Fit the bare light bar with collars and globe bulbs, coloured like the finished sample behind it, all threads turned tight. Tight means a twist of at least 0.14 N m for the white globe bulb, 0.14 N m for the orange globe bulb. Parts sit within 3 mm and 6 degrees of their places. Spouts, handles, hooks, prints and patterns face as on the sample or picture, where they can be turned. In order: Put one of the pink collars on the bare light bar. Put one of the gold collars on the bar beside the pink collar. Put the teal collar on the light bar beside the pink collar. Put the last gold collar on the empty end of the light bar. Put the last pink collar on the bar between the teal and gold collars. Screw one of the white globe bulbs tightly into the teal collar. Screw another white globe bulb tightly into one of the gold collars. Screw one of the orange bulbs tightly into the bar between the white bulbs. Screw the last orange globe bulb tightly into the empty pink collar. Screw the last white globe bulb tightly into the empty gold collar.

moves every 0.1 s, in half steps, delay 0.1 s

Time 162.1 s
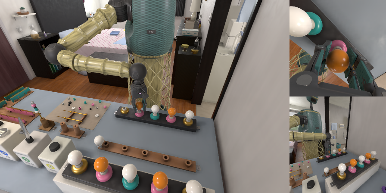C538 R490644415499600500401499486041e377578453

R502500502500586498500
R502500502500564498500e500522512
R502500500500534498500
R502500500500512498500
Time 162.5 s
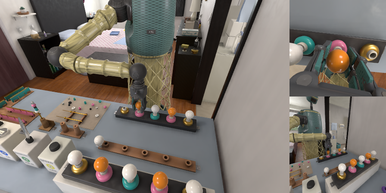C538 R490644415499600500412499547041e378584455

hold
hold
R502500502500494498513
R502500502500484498500
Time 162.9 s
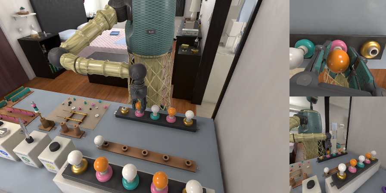C538 R490644415499600500414499551041e378584456

R502500500500464498500
R500500500500440498500e495482495
R500498500500420500500
R500498500498406500500e498476490
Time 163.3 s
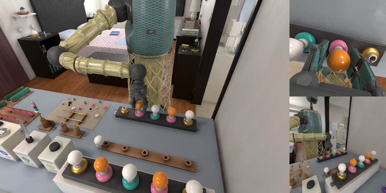C538 R490644415500600500404500527054e377582455

R502498500498400500500
R500500502500398500500e499478492
R502498500500398500500
R500500500500398500500
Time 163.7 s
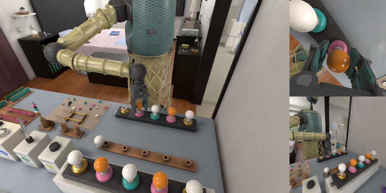C538 R490644415500600499410500456054e377576453

R502498500500400500500e500474490
R502500500500400500500
R500500502498398500500e501476492
R500498500498398500500
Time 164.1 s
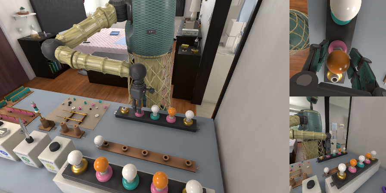C538 R491644415500600500465500406054e377570450

R500500500500400500500e503478491
R502500500500398502500
R502500500500398500500e503478491
R500498500500400500500
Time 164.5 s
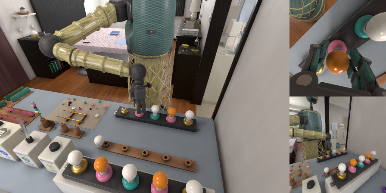C538 R491644415500600500540500408054e377564448

R498498502500400500500e501478494
R500498502498398500500
R500500500498398500500e501478494
R502500500500398500500
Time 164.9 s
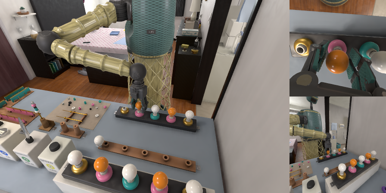C538 R490644415500600500592500461054e378559447

R500500500500400502500e507480491
R500498500498400500500
R500500500500400500500e503478493
R500498500500402500500
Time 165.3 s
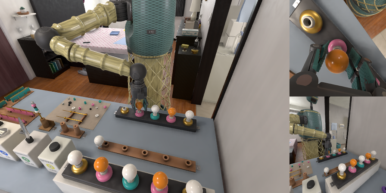C538 R490644415500600499590500544054e379553445

R502500500500418500500e507482493
R502498500498438500500
R500500502500466500500
hold
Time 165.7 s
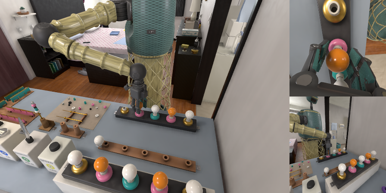C538 R490644415500600500553500585054e379550444

hold
R502500500
R502500500500502500483
R500500500500506500500
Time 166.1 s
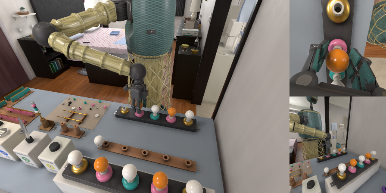C538 R491644415501600500552500586054e379550443

R500500500500514500500e500510502
R500500502500536500500
R502500502500560500500e497516505
R502500502500582500500
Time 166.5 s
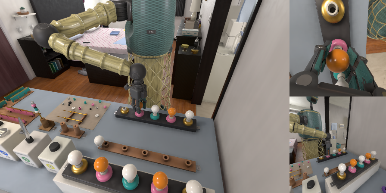C538 R490644415501600500568500574041e379551444

R502500502500596500495e497524507
R502500502502600500500
R502500502502602500500e499524506
R503500504502602500500e495528509
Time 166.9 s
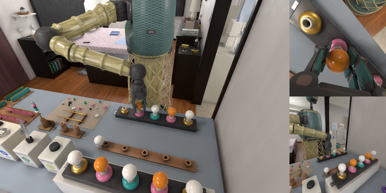C538 R490644415500600500599500513041e378555445

R503500504502602500500
R503500504502602500500e497526509
R504500501500602500500
R504500501500602500500e497528509
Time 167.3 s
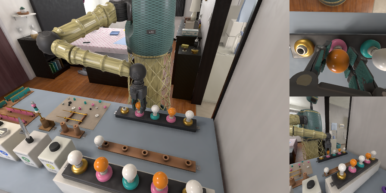C538 R490644415500600500580500440041e378560447

R504500501500602498500
R504500501502602498500e498528510
R504500501502602498500
R504500501500602500500e499528508
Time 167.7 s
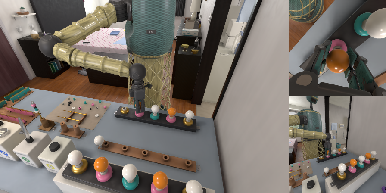C538 R490645415500600500517500401041e377566449

R504500501502602500500
R504500501502602500500e502532510
R504500501502602500500
R504500501502602498500e502528510
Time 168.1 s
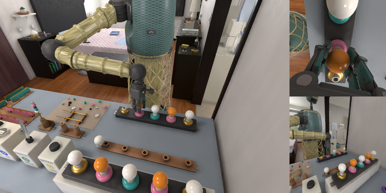C538 R490645415500600499445499417041e377571451

R504500499502602498500
R504500499502602498500e502532512
R504500499502602498500
R504500499502604498500e502534514
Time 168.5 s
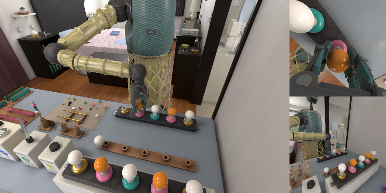C538 R490645415499600500402499478041e377577453

R504500499500600498500
R504500499499582496500
R504500499499562496500e500522512
R504500499500536498500
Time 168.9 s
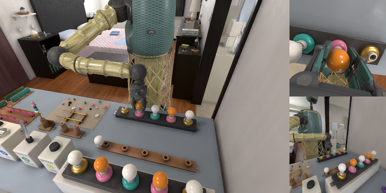C538 R490645415499600500410499543041e378583455

hold
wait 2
R502500500500500500500
hold
hold
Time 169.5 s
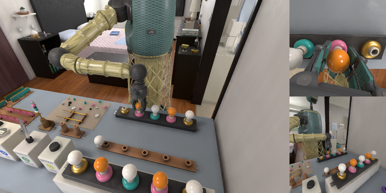C538 R490645415499600500415499552041e378584455

hold
R502500500500494498513
R502500500499484496500
R502500500500462498500
R500500500500440500500e497484494
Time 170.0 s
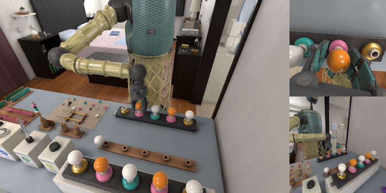C538 R491645415500600500410500544054e378584456

R502498500498420500500
R500500500498406500500e497474490
R500498500500400500500
R500500502500398500500e498474490
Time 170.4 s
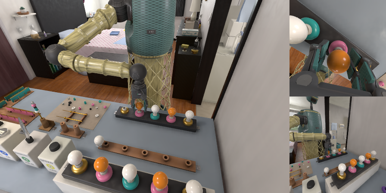C538 R490645415500600499401500483054e377579454

R502498500500398500500
R500500500500398500500e500474490
R502498500500398500500
R500500502500400500500e501476492
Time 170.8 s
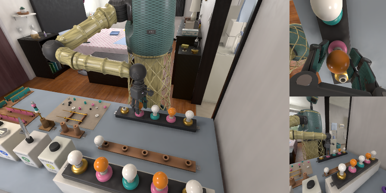C538 R491645415500600500441500419054e377573451

R500498500500400500500
R500500500500400500500e501478492
R502498500498398500500
R502500500498398500500e503478491
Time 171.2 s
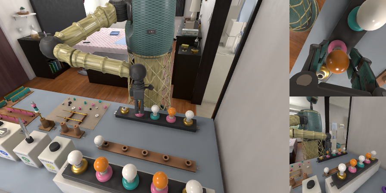C538 R491645415500600500512500401054e377567449

R500498500500400500500
R500500502500400500500e505476491
R500498500500398500500e503476491
R500500500500398500500
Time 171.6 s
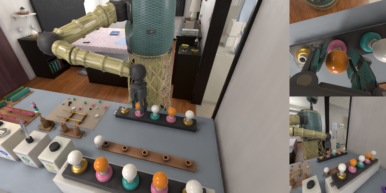C538 R491645415500600500583500445054e378561447

R500500500498400500500e503480493
R500498500498400500500
R500498500500398502500e505476491
R502500500500400502500
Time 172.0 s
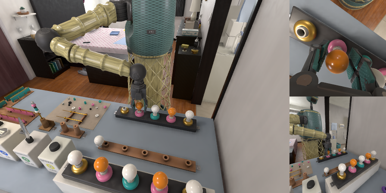C538 R490645415500600499600500508054e378557446

R502500500500400500500e505482493
R500498500500402500500
R500500502498416500500
R502498500498438500500e505488495
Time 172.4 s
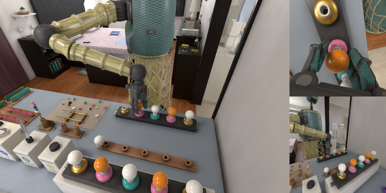C538 R490645415500600500569500573054e379552444

R502500500500466500500
hold
hold
hold
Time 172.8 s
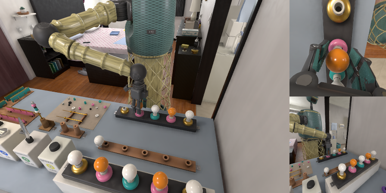C538 R491645415500600500551500586054e380550443

R500500502500506500483
R500500502500516500500
R500500500500538500500
R502500502500560500500e497516505
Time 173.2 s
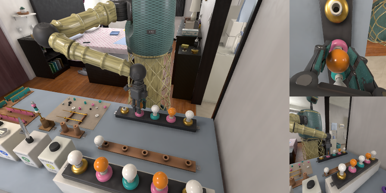C538 R490645415500600500559500581041e379550444

R502500502502580500500
R502500502502594500495e495522507
R502500502500602500500
R502500502500602498500e495526509
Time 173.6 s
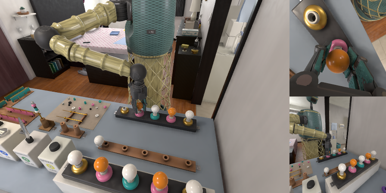C538 R490645415500600500595501531041e379554444

R502500502502602498500
R502500502502602498500e496530511
R504500501500602498500
R504500501500602498500e494528511
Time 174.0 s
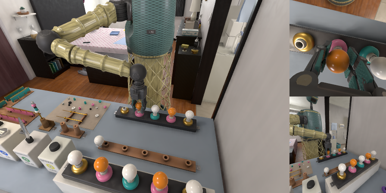C538 R490645415499600500590500457041e378559446

R504500501500602498500
R504500501500602498500e496528511
R504500501500602498500
R504500501500602498500e498528510
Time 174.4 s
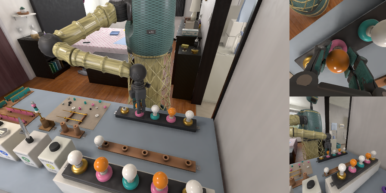C538 R490645415500600500535500406041e377564448

R504500501500602498500
R504500501500600498500e498526510
R504500501500602498500e500532512
R504500501500602500500
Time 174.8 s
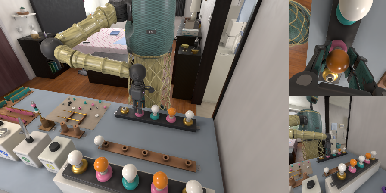C538 R490645415500600500452500412041e377571451

R504500499500602498500e502532512
R504500499502602498500
R504500499502602498500
R504500499502602498500e502530512
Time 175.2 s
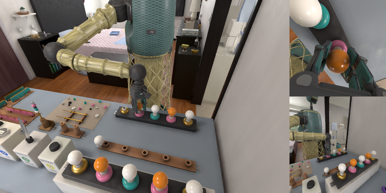C538 R490645415499600500408499461041e377576452

R504500499500602498500
R504500499500598498500e502532514
R504500499500582498500
R504500499500562498500
